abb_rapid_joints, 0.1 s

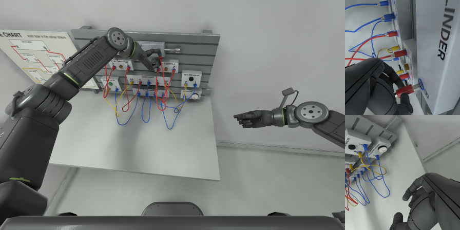R joints 0 84 -15 116 126 -42 72, 432 -239 218, -1 99 -11, 58 -8 -81, 14, tips 14 21 91, 14 58 92, 5 37 62, -8 34 56, -18 33 50. L joints 78 28 -65 67 101 -60 148, 687 44 315, 45 -89 -3, 8 1 100, 2, tips 14 -28 90, 16 -47 91, 5 -38 53, -9 -36 47, -18 -35 42. Torso joints 709. Base. Head 0 52. Camera 129 -1 612, 62 0 -78, 0 -100 0
T_ROB_R: MoveAbsJ [0.0,83.8,-14.5,116.1,125.6,-42.0,72.4], vmax, fine, tool0;
T_ROB_R: g_MoveTo 14.1;
T_ROB_R: Set_thumb [14.1,20.7,90.7];
T_ROB_R: Set_index [14.2,57.9,91.5];
T_ROB_R: Set_middle [5.3,36.9,62.1];
T_ROB_R: Set_ring [-8.4,34.0,55.7];
T_ROB_R: Set_little [-17.6,33.3,49.9];
T_ROB_L: MoveAbsJ [78.1,28.5,-64.9,66.8,101.4,-59.8,148.0], vmax, fine, tool0;
T_ROB_L: g_MoveTo 2.1;
T_ROB_L: Set_thumb [14.3,-28.0,90.0];
T_ROB_L: Set_index [15.7,-47.3,90.9];
T_ROB_L: Set_middle [5.4,-38.2,52.9];
T_ROB_L: Set_ring [-8.7,-35.8,47.2];
T_ROB_L: Set_little [-18.4,-35.2,42.4];
Set_torso [708.6];
Set_base [0.0,0.0,0.0];
Set_head [-0.1,51.6];

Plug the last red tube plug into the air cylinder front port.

T_ROB_R: g_MoveTo 14.7;
T_ROB_R: Set_thumb [14.1,20.0,91.3];
T_ROB_R: Set_index [14.1,57.8,91.5];
T_ROB_R: Set_middle [5.3,36.9,62.2];
T_ROB_R: Set_ring [-8.5,34.3,55.3];
T_ROB_R: Set_little [-17.4,33.3,50.0];
T_ROB_L: MoveAbsJ [78.4,27.6,-64.7,64.8,101.7,-60.3,146.7], vmax, fine, tool0;
T_ROB_L: g_MoveTo 0.0;
T_ROB_L: Set_thumb [16.2,-41.1,83.0];
T_ROB_L: Set_index [18.5,-33.9,82.4];
T_ROB_L: Set_middle [5.4,-37.8,52.9];
T_ROB_L: Set_ring [-9.0,-35.2,47.1];
T_ROB_L: Set_little [-18.1,-35.2,42.3];
Set_base [0.0,0.1,0.0];
Set_head [-0.1,51.4];
